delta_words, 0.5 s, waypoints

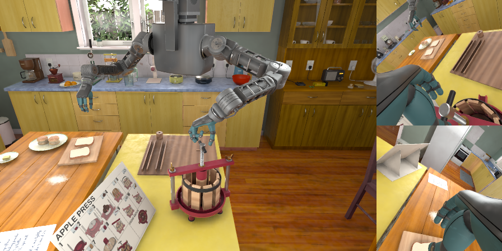R -573 490 1240, 1 100 -1, -15 -1 -99, 36, tips 15 22 124, 24 72 126, 6 72 125, -10 40 66. L 61 477 841, 0 100 -1, 86 0 -50, 51, tips 15 -14 125, 24 -80 125, 6 -80 125, -10 -40 66. Base. Camera 1692, 0 44 90, 100 0 0

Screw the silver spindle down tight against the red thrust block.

R right 0 open 1t500500500i500500500m500500500r500500500 L right 106 down 10 away 37 ccw 8 open 9t500505500i500495500m500495500r500500501 B500500500
